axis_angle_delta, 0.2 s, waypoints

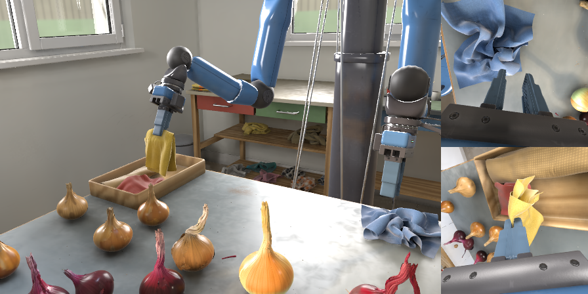R 530 -348 159, 50 3 -87, -86 -5 -50, 3. L 461 265 102, 28 0 -96, 96 0 28, 29. Base. Camera 1262 435 452, -75 -58 -31, -60 80 -3

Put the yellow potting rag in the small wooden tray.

right position: 1.0 0.0 -0.7; rotation: 0.08 -1.00 0.00 2.0; gripper: 0.3
left position: 0.0 0.0 0.0
base: 0.0 0.0 0.0
